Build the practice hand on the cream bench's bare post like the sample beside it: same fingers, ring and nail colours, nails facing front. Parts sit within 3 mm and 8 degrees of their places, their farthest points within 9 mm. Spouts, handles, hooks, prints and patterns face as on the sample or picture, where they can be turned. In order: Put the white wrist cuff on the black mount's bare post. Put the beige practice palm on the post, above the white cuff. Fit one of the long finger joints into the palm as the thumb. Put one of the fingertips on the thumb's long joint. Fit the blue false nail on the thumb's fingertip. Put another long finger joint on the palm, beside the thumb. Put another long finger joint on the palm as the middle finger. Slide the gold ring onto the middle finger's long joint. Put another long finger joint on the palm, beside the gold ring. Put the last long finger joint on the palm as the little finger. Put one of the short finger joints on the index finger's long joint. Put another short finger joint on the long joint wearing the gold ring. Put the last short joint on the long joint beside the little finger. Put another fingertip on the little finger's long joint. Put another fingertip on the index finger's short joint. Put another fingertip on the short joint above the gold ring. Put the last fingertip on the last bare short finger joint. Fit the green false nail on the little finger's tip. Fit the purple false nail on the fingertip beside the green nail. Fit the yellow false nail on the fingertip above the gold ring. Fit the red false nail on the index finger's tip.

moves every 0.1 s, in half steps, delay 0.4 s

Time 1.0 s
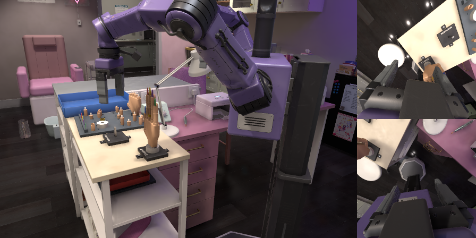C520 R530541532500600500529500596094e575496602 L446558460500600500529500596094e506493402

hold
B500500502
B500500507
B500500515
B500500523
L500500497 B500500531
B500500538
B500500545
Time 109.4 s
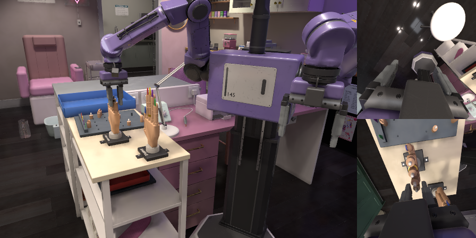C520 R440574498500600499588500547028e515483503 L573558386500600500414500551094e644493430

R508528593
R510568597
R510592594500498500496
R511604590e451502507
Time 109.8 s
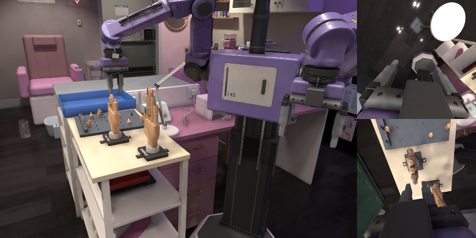C520 R440562502500600499588500547028e520480507 L573558386500600500414500551094e644493430

R509610589
R511612590
R511610587
R509606580
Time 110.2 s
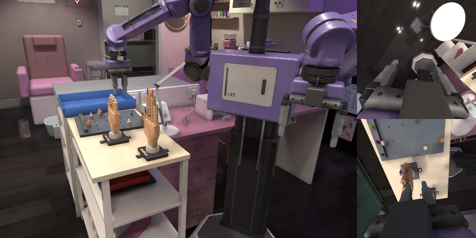C520 R442569516500600499588500547023e517478511 L573558386500600500414500551094e644493430

R508598569
R506578551
R505556531
R502532515
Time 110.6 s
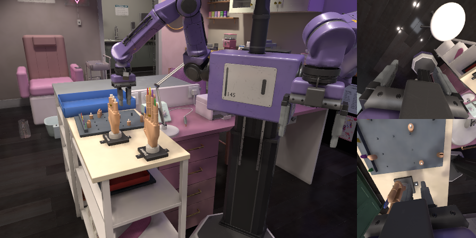C520 R443586530501600498588500548024e506479513 L573558386500600500414500551094e644493430

hold
R501504501501500501500
hold
hold
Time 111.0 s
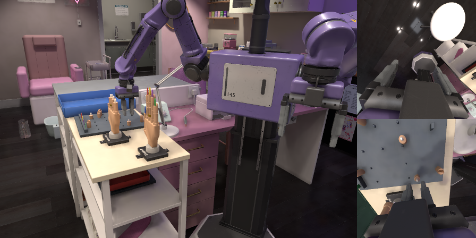C520 R444600539501600499588500548024e494481519 L572558386500600500414500551094e644493430

R500500500
R500502500
R500510500
R499520499500502500500
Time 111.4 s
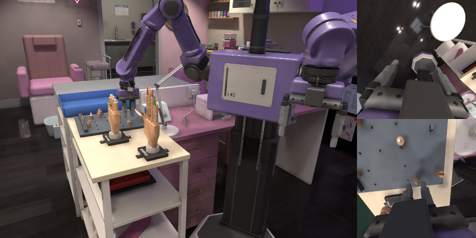C520 R444602540500600499588500548024e493482519 L573558386500600500414500551094e644493430

R499534499
R497546500
R499546501
R500536500
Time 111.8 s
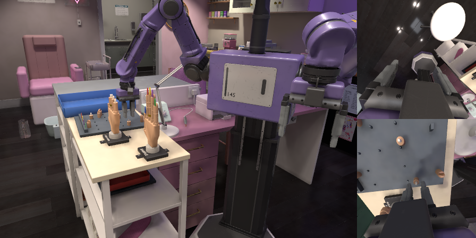C520 R444602540500600499588500548024e493482519 L573558386500600500414500551094e644493430

hold
R500508500
hold
hold
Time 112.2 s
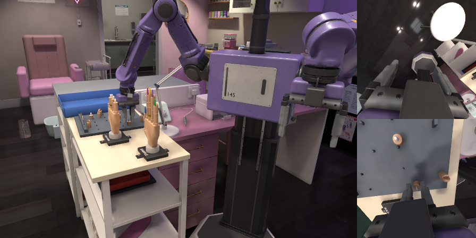C520 R444609540500600499588500547024e487484520 L573558386500600500414500551094e644493430

hold
R500500500500500500476
hold
hold
hold
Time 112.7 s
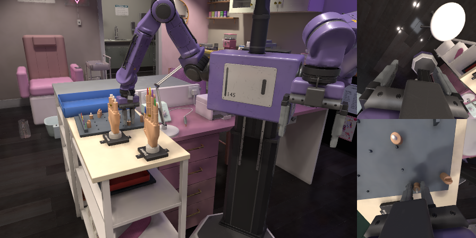C520 R444611540500600500588500547024e485485521 L573558386500600500414500551094e644493430

R500494500
R500484500
R498462496
R495432488
R489402474
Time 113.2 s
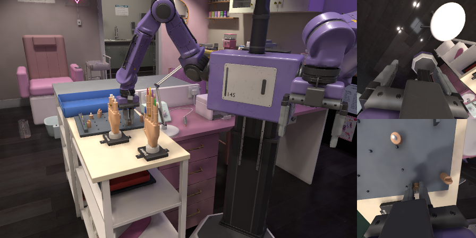C520 R444611540500600500588500547016e485485521 L573558386500600500414500551094e644493430

R483380458
R477368448501500499500e595482459
R474362442e590488465
R472360438
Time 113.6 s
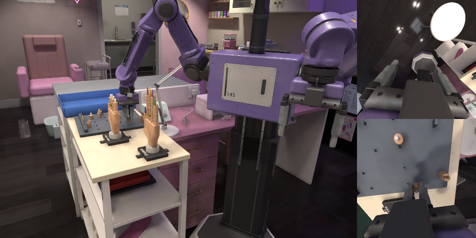C520 R444606539500600499588500547016e489483519 L572558386500600500414500551094e644493430

R471360437
R469370432
R469388427
R469422427
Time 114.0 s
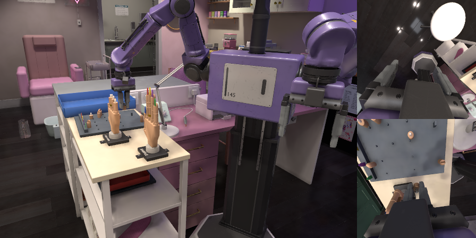C520 R441586532500600500588500547016e504480514 L573558386500600500414500551094e643493430

R471462434
R479494452
R487512472
R492512488
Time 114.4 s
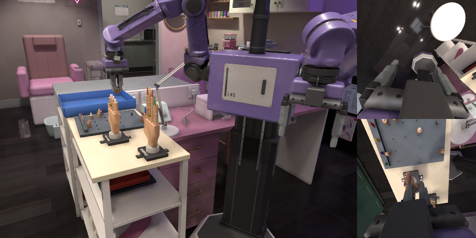C520 R436566522500600500588500547016e513479512 L573558386500600500414500551094e643493430

R498508496
hold
hold
hold
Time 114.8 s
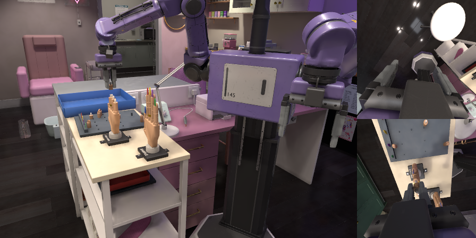C520 R432562513501600500588499547016e512480510 L573558386500600500414500551094e644493430

R500510500
R501518501
R503526500
R500528500
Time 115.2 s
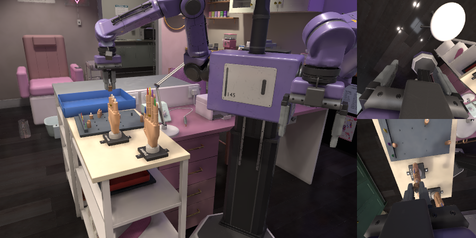C520 R432563512500600500588500547016e511480510 L573558386500600500414500551094e644493430

R500528500
R500528500
R500530500e492508488
R500538500500500500500
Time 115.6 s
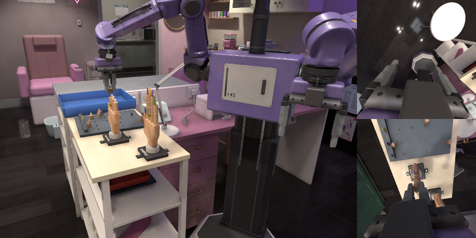C520 R432565512500600500588500547016e510480510 L573558386500600500414500551094e644493430

R497542500
R497546500
hold
hold
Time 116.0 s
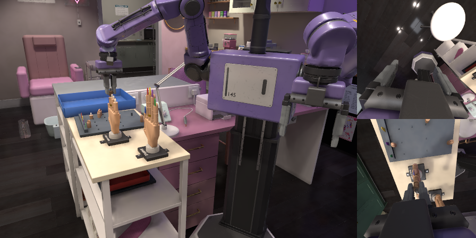C520 R432567512499600500588501547016e509481509 L573558386500600500414500551094e644493430

R497530500
R497518500
R497508500
R497502500
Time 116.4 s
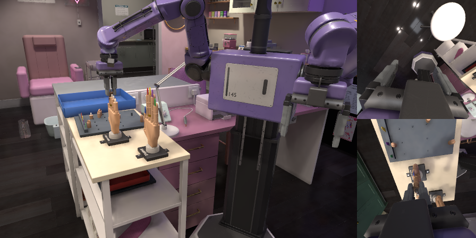C520 R432569512498600500588502547016e509481508 L574558386500600500414500551094e644493430

R497500500
hold
hold
hold
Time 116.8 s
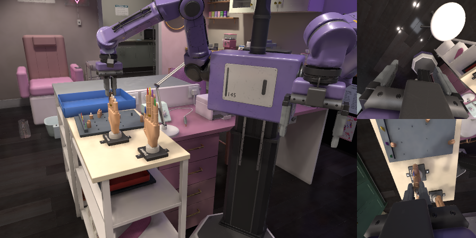C520 R432569512499600500588501547016e509481508 L573558386500600500414500551094e644493430

hold
hold
R499500501500500500514
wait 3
R501490501
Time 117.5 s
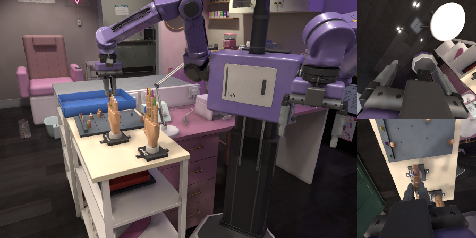C520 R432569512500600500588500547016e509481508 L573558386500600500414500551094e644493430

R501476501
R499460516
R497450537
R495464565
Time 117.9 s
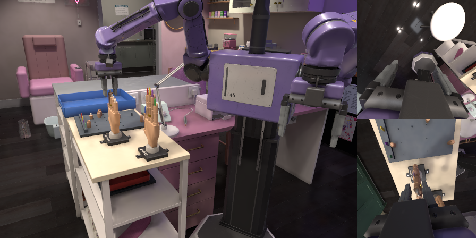C520 R432569512500600500588500547030e509481508 L573558386500600500414500551094e644493430

R494494594
R492534611
R491570615
R490596614e431506530
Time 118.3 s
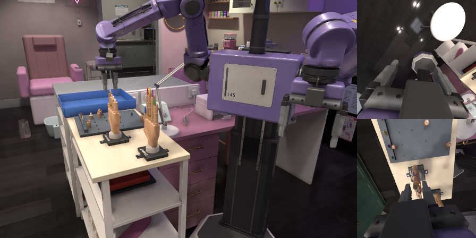C520 R432563515500600500588500547030e511480510 L573558386500600500414500551094e644493430

R491608610e420512533
R491614610e412518539
R494614609e408524549
R493612604e410528556
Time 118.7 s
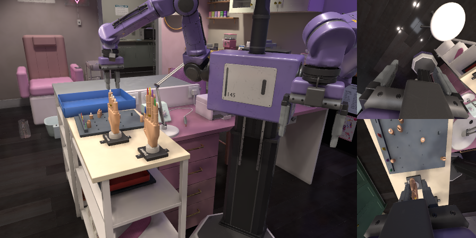C520 R430568532500600499588500547030e506478516 L573558386500600500414500551094e644493430

R496608595e414534557
R495594575e428532551
R497572551e446528537
R499546528e467518522
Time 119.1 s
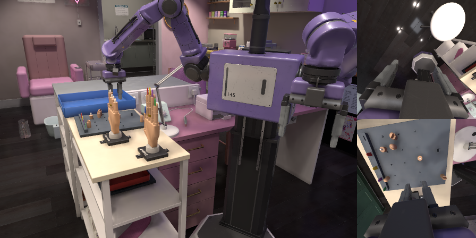C520 R429586549500600499588500547030e493480522 L573558386500600500414500551094e644493430

R499524513e484510509
Re495504503
hold
hold
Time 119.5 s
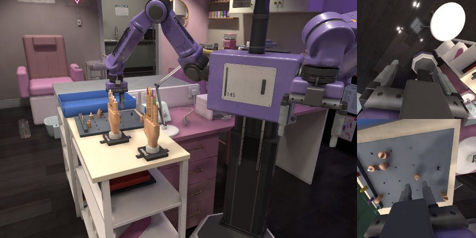C520 R428600561500600500588500547030e481485531 L572558386500600500414500551094e644493430

R500508500
R500520500
R500536500
R500546500499498501500
R500544500
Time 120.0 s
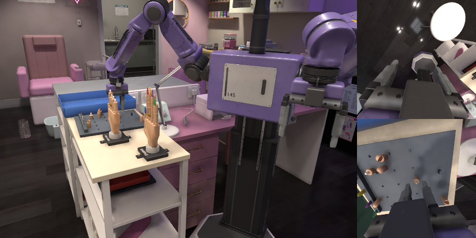C520 R428602562500600500588500547030e478487532 L573558386500600500414500551094e644493430

R500534500
R500520500500500500500
hold
hold
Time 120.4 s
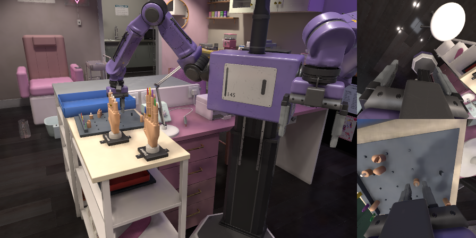C520 R428606562500600500588500548030e476489533 L573558386500600500414500551094e644493430

hold
R500500500500500500470
hold
hold
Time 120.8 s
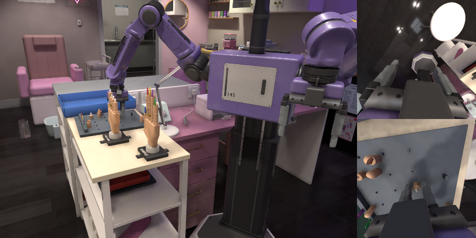C520 R428611562500600500588500548030e473490535 L573558386500600500414500551094e644493430

hold
hold
R501490501
R501478499
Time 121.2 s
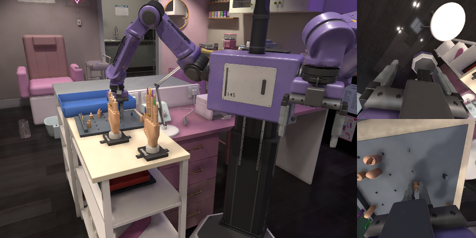C520 R428611562500600500588500548016e473490535 L573558386500600500414500551094e644493430

R502452489
R504428471
R507408450
R510396431
R511392416
R513390407
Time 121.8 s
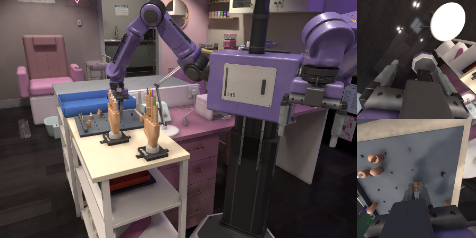C520 R428607561500600500588501548016e475489534 L572558386500600500414500551094e644493430

R513390404
R513392404
R514392403
R513392402e579490463
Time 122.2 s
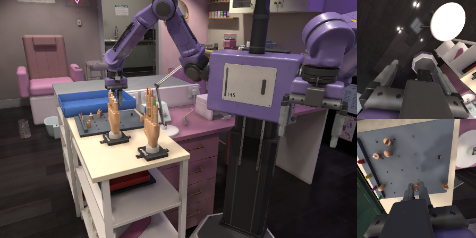C520 R429590550499600500588501548016e487482526 L573558386500600500414500551094e643493430

R512398399e572496467
R512408396e562500469
R513430392
R515456390
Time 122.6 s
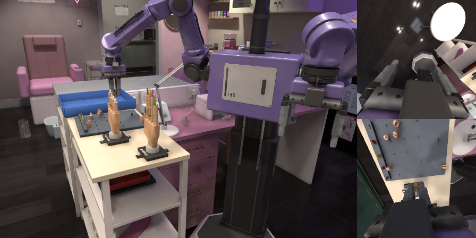C520 R431573535499600500588501548016e502479518 L573558386500600500414500551094e643493430

R513486404
R508508427
R504518456
R502518480
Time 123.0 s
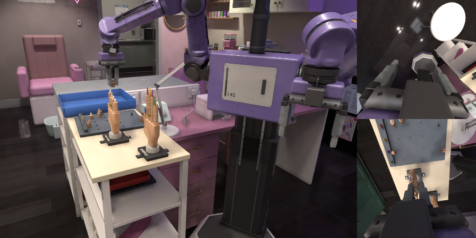C520 R433559519499600500588500548016e512478513 L573558386500600500414500551094e643493430

R501514493
hold
hold
hold
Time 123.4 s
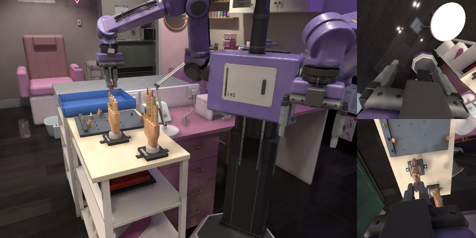C520 R435560508500600500588500548016e515480509 L573558386500600500414500551094e644493430

hold
R500508500
R499516501
R500524500
R500526500
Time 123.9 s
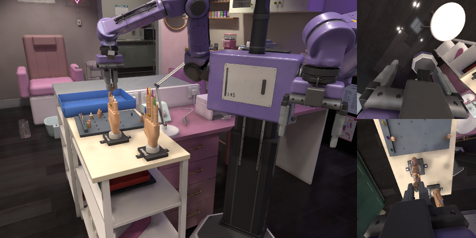C520 R435561507500600500588500548016e515480508 L573558386500600500414500551094e644493430

R500528500
R500528500
R500530500
R500538500
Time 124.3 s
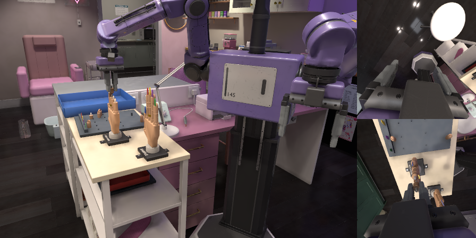C520 R435564507500600500588500548016e514480508 L573558386500600500414500551094e644493430

R497542500
R497544500
R497542500
R497536500
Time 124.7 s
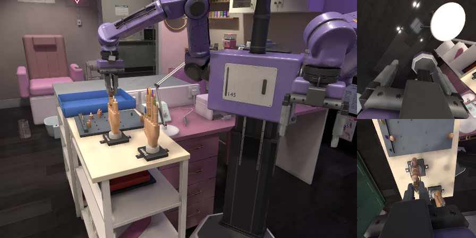C520 R435566507499600499588502548016e513481507 L573558386500600500414500551094e644493430

R497524500
R497516500
R497506500
R497498500
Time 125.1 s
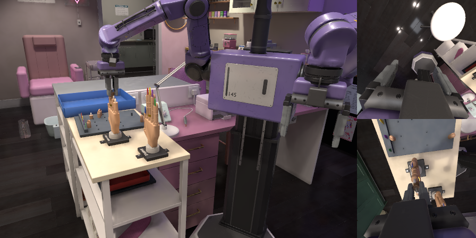C520 R435568507498600500588502548016e512481507 L574558386500600500414500551094e644493430

hold
hold
hold
R500496500
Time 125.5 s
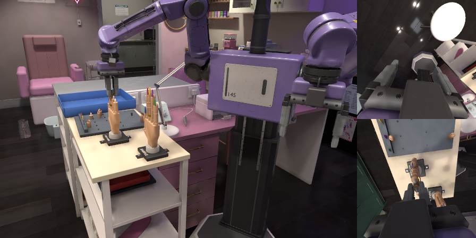C520 R435568507499600500588501548016e513481507 L573558386500600500414500551094e644493430

hold
hold
R500500500
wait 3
R500500500500500500514
hold
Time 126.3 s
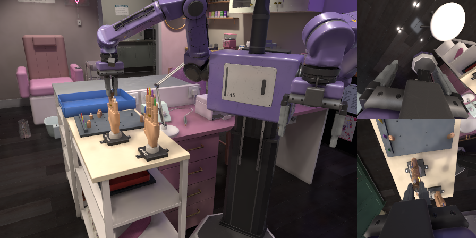C520 R435568507500600500588500548016e513481507 L573558386500600500414500551094e644493430

hold
hold
hold
R499488501
R496474504
